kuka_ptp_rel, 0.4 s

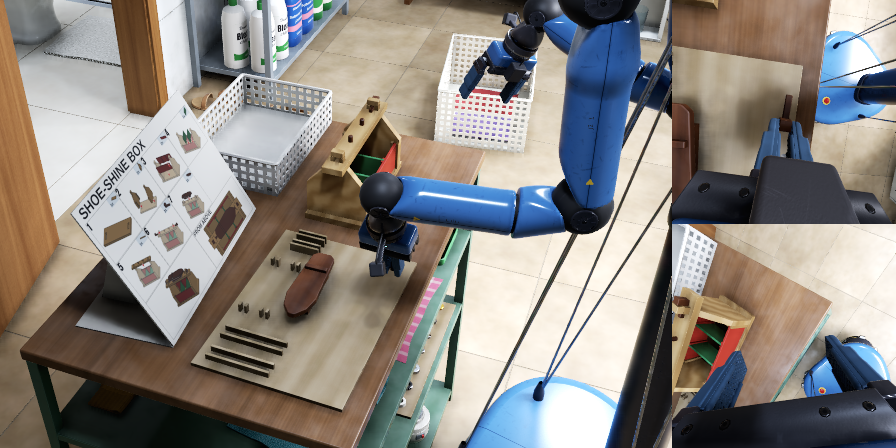R joints -5 -18 134 0 -91 -136, 398 -185 201, 42 4 -91, -56 -78 -29, 94. L joints 26 -12 106 19 -99 -104, 346 266 67, 6 -33 -94, -99 -17 0, 13. Torso joints 831. Base. Camera -273 1386 1152, 44 -66 -61, -83 -56 1

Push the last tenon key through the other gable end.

R: PTP_REL {A1 -0.07, A2 0.12, A3 -0.10, A4 -0.04, A5 -0.05, A6 0.05}
L: PTP_REL {A1 -7.17, A2 7.58, A3 4.90, A4 1.76, A5 -8.97, A6 12.09}
L: GRIP(0.0)
